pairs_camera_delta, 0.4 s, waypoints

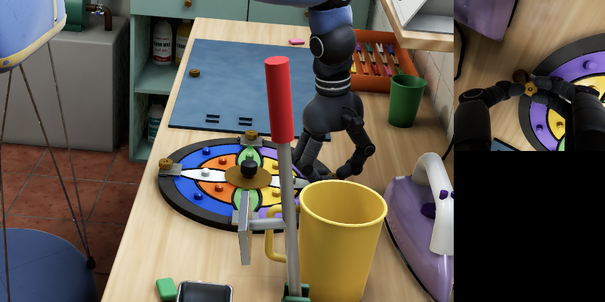R 194 53 1357, 7 89 46, -93 22 -29, 11, tips 0 -18 159, 15 16 159, -15 15 159. Base. Camera 1522, 7 -89 -46

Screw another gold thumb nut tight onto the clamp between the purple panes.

position x=-1 y=+1 z=+0 rotation rx=+3.0 ry=+41.2 rz=+21.2 grip=-11 thumb thumb_x=+0 thumb_y=+13 thumb_z=-8 index index_x=+0 index_y=-9 index_z=-4 middle middle_x=+0 middle_y=-8 middle_z=-4 | base forward=+0 left=+0 turn_left=+0.0
